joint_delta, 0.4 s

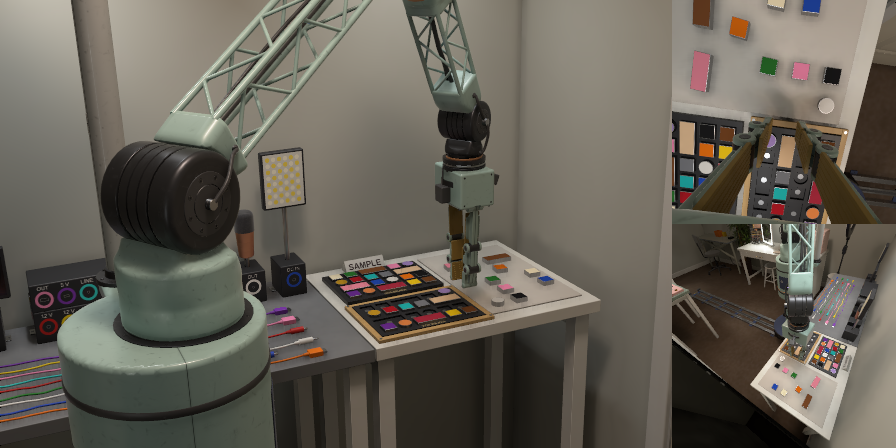R joints -32 55 97 0 28 32, 724 427 62, 0 0 -100, -1 -100 0, 40. Torso joints 226. Base. Camera -183 -1168 795, 34 88 -32, 93 -37 -4

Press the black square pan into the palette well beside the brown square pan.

R550518449498532453500 B500500500
